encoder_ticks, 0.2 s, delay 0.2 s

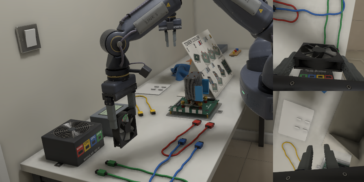R joints -2 24 -16 90 -15 63 77, 477 -327 242, 0 0 -100, -99 -14 0, 24. L joints -7 51 -47 70 18 62 129, 556 391 156, 0 0 -100, 33 94 0, 92. Torso joints 565. Base. Camera 320 1186 500, 22 -93 -31, -98 -20 -10
2022,2322,1871,3076,1879,2764,2921,24,1972,2624,1518,2845,2258,2750,3512,92,565,0,0,2048

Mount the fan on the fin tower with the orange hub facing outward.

2023,2322,1871,3076,1879,2764,2921,24,1844,2480,1542,3043,2139,2694,3292,86,565,0,0,2048
